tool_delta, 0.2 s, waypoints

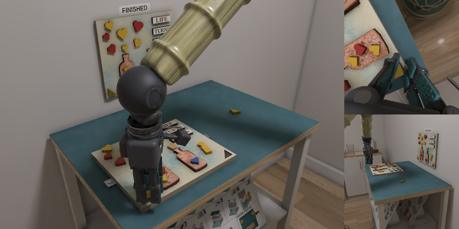R -56 429 458, 0 100 1, -12 1 -99, 19. Base. Camera 477, -1 47 88, 100 2 0

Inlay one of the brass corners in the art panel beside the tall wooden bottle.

R501500507500500501494 B500500500
